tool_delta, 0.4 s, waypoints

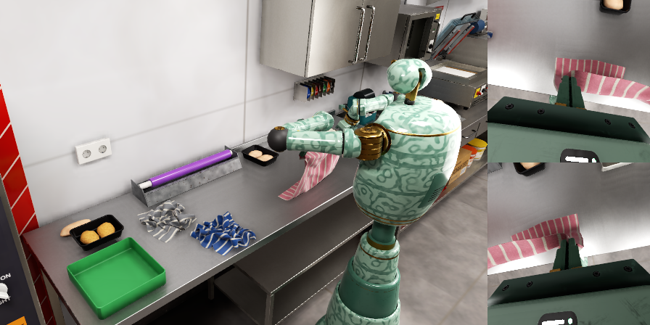R 492 850 1819, -28 91 31, 75 0 67, 3. L 293 849 1644, -27 91 31, 74 0 67, 2. Base. Camera 1105, 1 48 88, 100 -3 0

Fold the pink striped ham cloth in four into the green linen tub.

R469500506500493500499 L469500507500493499498
